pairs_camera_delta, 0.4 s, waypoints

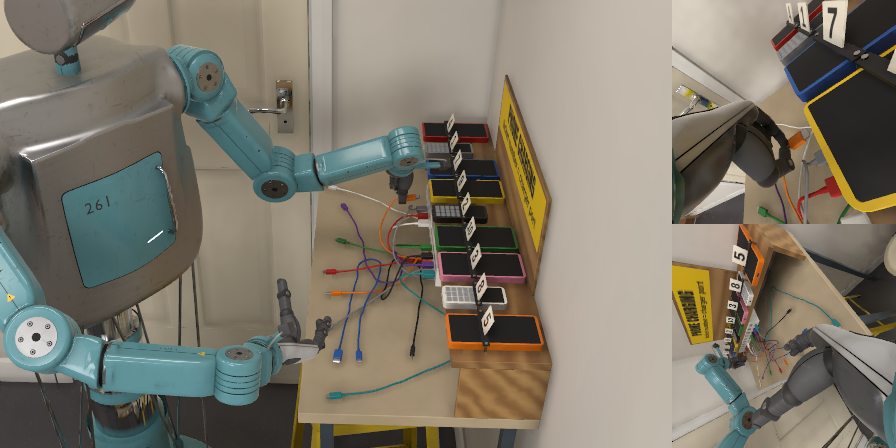R -54 136 1353, 8 -72 69, 58 60 55, 96, tips 15 -12 123, 21 106 124, 4 106 125. L 147 -53 1838, 3 83 55, 15 54 -83, 0, tips 15 -39 107, 19 -52 109, 7 -45 63. Base. Camera 1072, 0 -83 -56

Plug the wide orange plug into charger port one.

R: position x=+0 y=+0 z=+0 thumb thumb_x=+0 thumb_y=+0 thumb_z=+0 | L: position x=+13 y=+10 z=+5 rotation rx=-1.0 ry=+0.8 rz=+0.6 thumb thumb_x=+3 thumb_y=-9 thumb_z=-5 index index_x=+2 index_y=+9 index_z=-6 middle middle_x=+0 middle_y=+0 middle_z=-1 | base forward=+0 left=+0 turn_left=+0.0
